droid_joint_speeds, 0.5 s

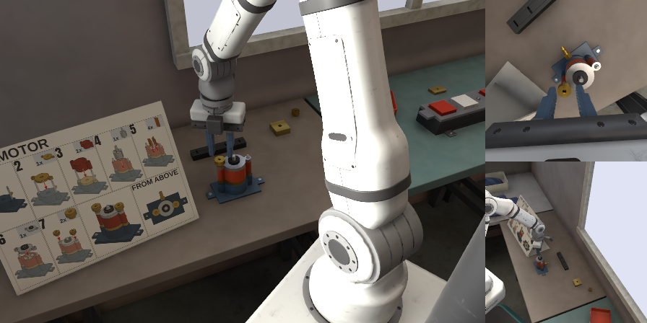R joints 15 17 125 0 39 44, 458 -109 132, 1 0 -100, -86 -51 0, 31. Torso joints 496. Camera -44 389 698, 50 -57 -65, -77 -64 -3

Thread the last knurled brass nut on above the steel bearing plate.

[0.43, 0.18, -0.27, 0.00, 0.00, -0.72, 0.71, 0.000]
